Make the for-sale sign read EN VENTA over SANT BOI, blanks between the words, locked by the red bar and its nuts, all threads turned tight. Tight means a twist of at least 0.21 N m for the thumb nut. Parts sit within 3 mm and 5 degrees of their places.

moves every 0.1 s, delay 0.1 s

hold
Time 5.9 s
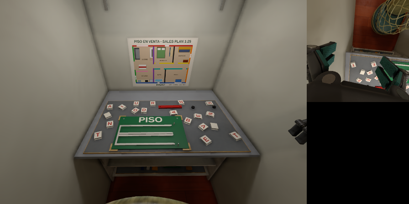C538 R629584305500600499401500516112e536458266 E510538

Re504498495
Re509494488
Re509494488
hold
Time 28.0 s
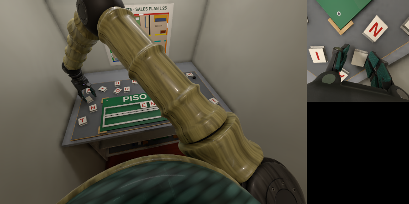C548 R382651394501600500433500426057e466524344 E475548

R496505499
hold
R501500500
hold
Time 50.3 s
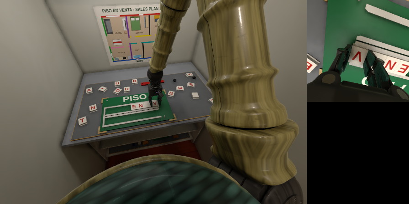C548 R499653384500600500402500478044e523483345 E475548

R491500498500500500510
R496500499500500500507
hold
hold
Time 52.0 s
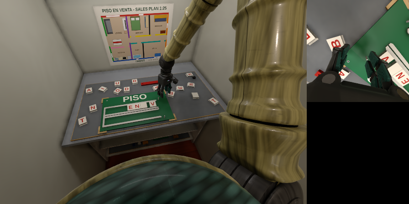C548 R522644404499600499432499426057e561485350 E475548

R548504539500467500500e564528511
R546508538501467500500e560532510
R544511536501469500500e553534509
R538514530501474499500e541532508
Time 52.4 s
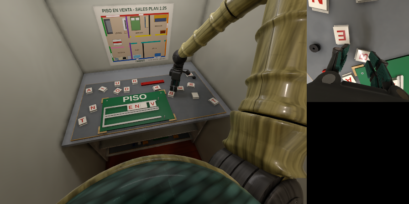C548 R542648421499600499475499403057e588499354 E475548

R529514523501480499500
R516511514501487499500
R507507507500494500500
R501503502500498500500
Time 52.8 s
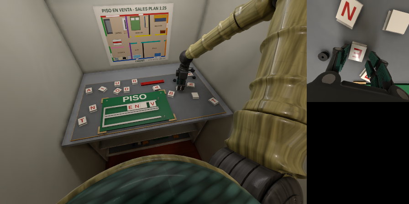C548 R551653428500600499496499400057e596508357 E475548

hold
hold
hold
hold
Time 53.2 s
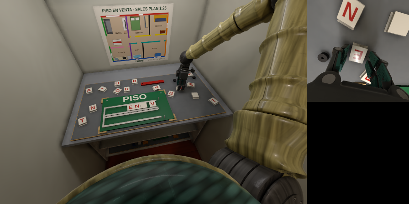C548 R551653428500600500496500400057e596508357 E475548

hold
R500502500
R500505500
R500505500
R500504499500500500483
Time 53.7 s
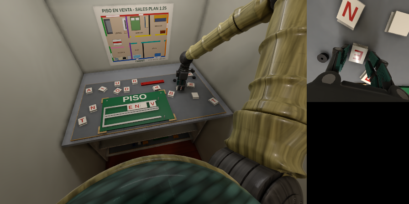C548 R552655428500600500496500400057e596509358 E475548

hold
hold
hold
R500498500
R500494500
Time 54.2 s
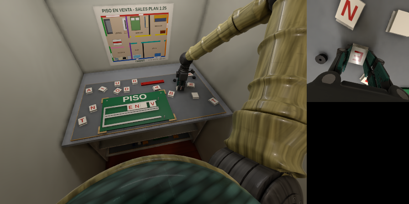C548 R552655428500600500496500400044e596509358 E475548

R499488499
R497481497500502500500
R494476494500505500500
R488477486500512499500
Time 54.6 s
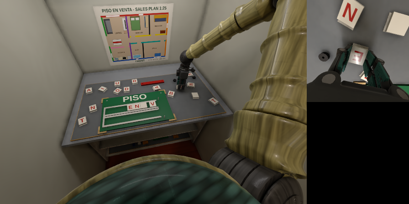C548 R551650427499600500494500400044e596505354 E475548

R479482477500521499500
R469489468500530500500e462468491
R463495461500536500500e450467492
R460499456500539500500e440468491
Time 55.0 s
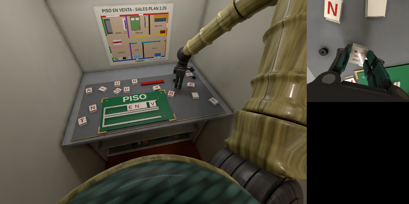C548 R541643417500600500459500409044e580491350 E475548

R459500455500541500500e434470489
R459501456500541500500e433475488
R462502459499539500500e436481488
R468504465499532500500e447488489
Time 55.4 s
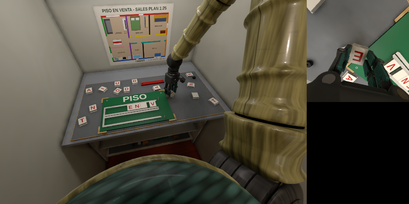C548 R524644398500600501415501448044e551480345 E475548

R475505473500525501500
R484504483500516501500
R492502492499508501500
R497501498
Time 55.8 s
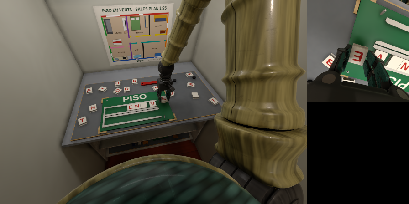C548 R514645388500600500403500478044e539478342 E475548

R499501500500500500500
hold
hold
R500505499
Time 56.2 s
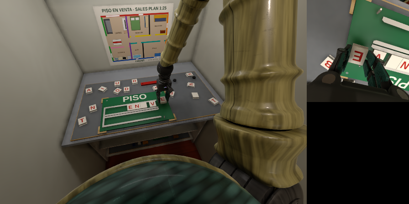C548 R514646387500600500402500479044e538478342 E475548

R500512500
R498515500
R497514500
R497511499
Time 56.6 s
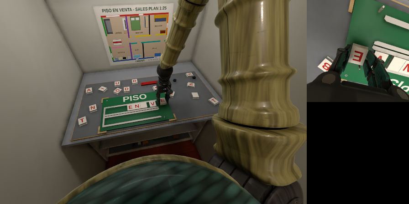C548 R513651387500600500402500478044e535482346 E475548

R497508499
R495504499
R492501497
R487501496
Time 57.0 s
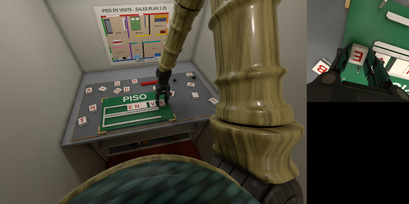C548 R512653387500600500402500478044e532483347 E475548

R483501496
R480500496
R478500495
R477500495
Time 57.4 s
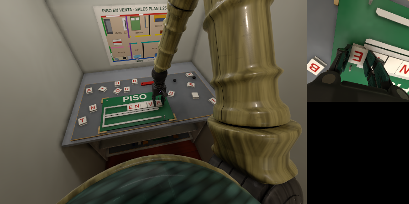C548 R504653385500600500402500479044e526483346 E475548

R479500495
R485499497
R491499498500500500510
R496499499500500500507
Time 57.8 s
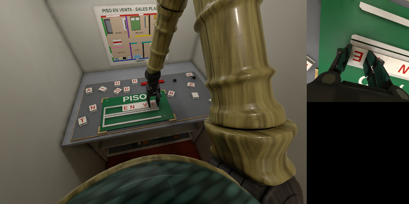C548 R497653383500600500402500478044e521483344 E475548

hold
hold
hold
hold
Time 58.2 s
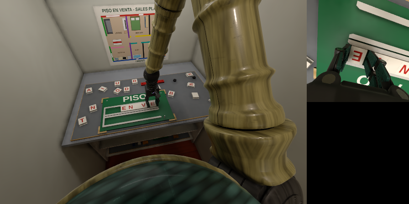C548 R496653383500600500402500478051e521483344 E475548

R500495500
R500489500
R502483501500502500500
R506481503500505500506
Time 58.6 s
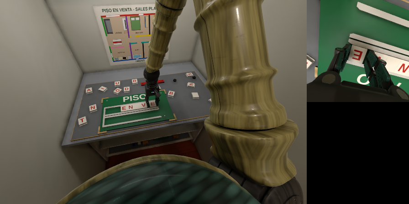C548 R496650383500600500402500479051e522480342 E475548

R515485510500511500500
R526490518500519500500
R536495526500527500500
R544498531500533500500
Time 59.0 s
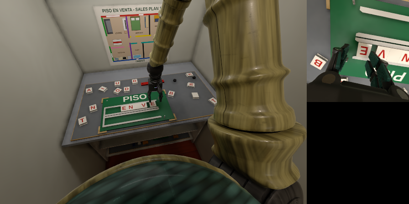C548 R505644389500600500400500500057e529478341 E475548

R548500533500536500500e521506511
R549500534500537500500e519507512
R550500535501537500500
R550499535501537499500
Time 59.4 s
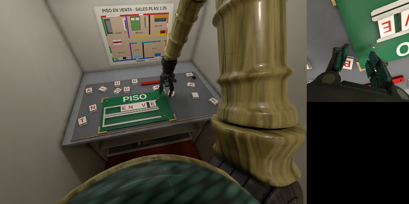C548 R525644404499600499414500552057e537481346 E475548

R550499534500538499500
R549499534500538500500
R550502535501537500500
R550504535501537499500
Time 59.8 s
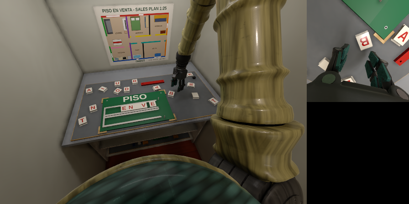C548 R547644419499600499456500590057e541487352 E475548

R548508534500536499500
R545512532500535499500e506527522
R539514527501529499500e507527521
R530514521501522500500
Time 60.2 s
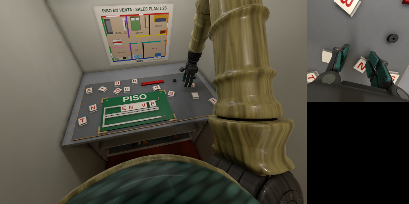C548 R568648433500600499507501600057e543498361 E475548

R518511513501514500500
R508508505501507499500
R502503501
hold
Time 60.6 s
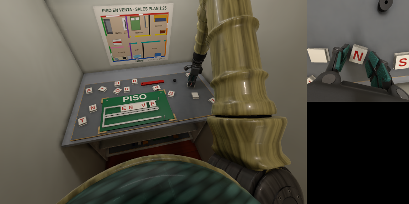C548 R575653438500600500526500597057e544503365 E475548

R499499499500500500500
hold
R500500500
R501503499
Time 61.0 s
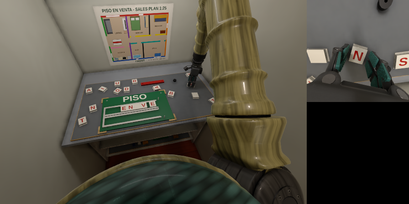C548 R575653438500600500526500597057e544503365 E475548

R502506499
R502506499
R501504500500500500483
hold
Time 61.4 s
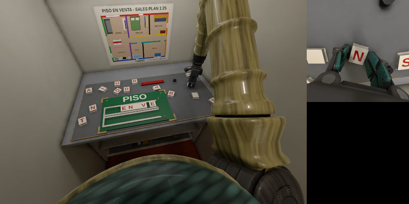C548 R576656438500600500526500597052e545505366 E475548

hold
hold
hold
R499494500
R499487499
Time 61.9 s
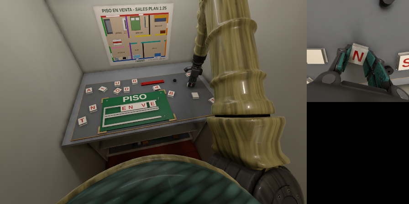C548 R576655438500600500526500597044e545505366 E475548

R497480497500498500500
R494476494500495500500
R486477488500487500500
R477482481500478500500
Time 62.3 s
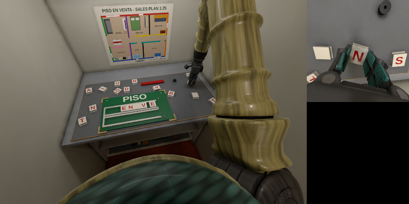C548 R573646436500600500516500599044e544497360 E475548

R467489472500469499500
R459495466499462500500
R455499463499458500500
R455500462499457500500
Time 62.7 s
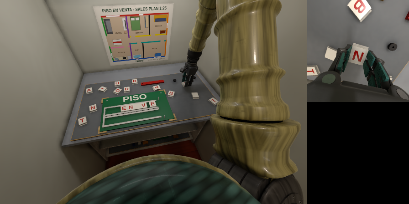C548 R557643423500600500463500593044e544487352 E475548

R455500462499456500500
R454500462499456500500
R454500462500457500500e502487487
R454500462500457501500e502489488
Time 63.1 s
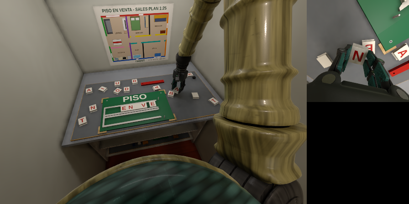C548 R537643406501600501414501551044e543480345 E475548

R455501463499458501500e497492491
R458503465499460500500e493495493
R464504471499466500500
R472505477499474500500
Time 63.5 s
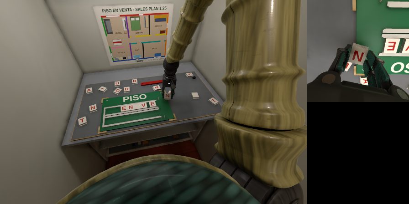C548 R519644391501600500400501494044e539477342 E475548

R483504486499484501500
R492503493500492501500
R497502498500497500500
hold
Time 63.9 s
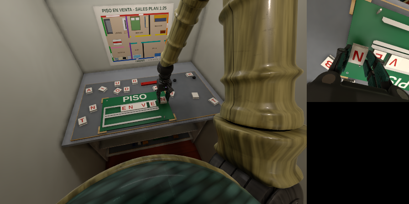C548 R514646387500600500402500478044e537478342 E475548

hold
hold
hold
hold
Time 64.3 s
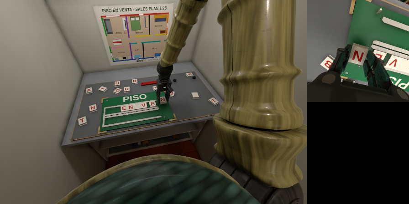C548 R514646387500600500402500478044e537478342 E475548

R500505500
R500511500
R499514500
R498513500
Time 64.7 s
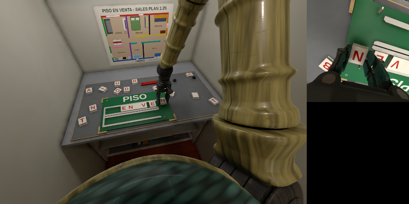C548 R514650387500600500402500478044e535480345 E475548

R498511499
R497508499
R494504498
R491501497
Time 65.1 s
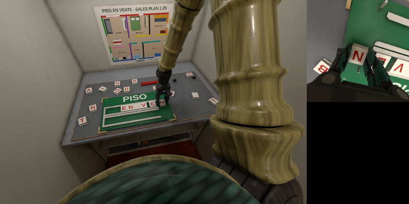C548 R512653387500600500402500479044e533483347 E475548

R487500497
R484500497
R480500496
R478500495
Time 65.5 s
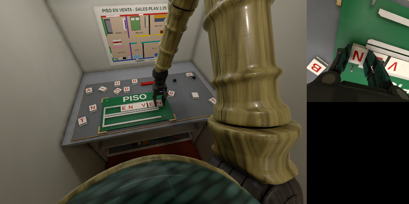C548 R506653386500600500402500479044e527483346 E475548

R477500495
R479499495
R485499497
R491499498500500501510
